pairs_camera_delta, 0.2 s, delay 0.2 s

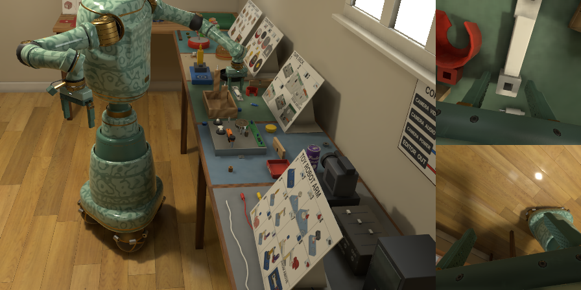R -486 -90 1583, -5 86 50, -85 -30 44, 110. L 95 -315 2497, -6 86 50, -97 6 -23, 56. Base. Camera 982, 6 -87 -50

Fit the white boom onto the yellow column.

R: position x=+0 y=+0 z=+0 | L: position x=-1 y=+5 z=+4 rotation rx=+0.1 ry=+0.0 rz=-0.1
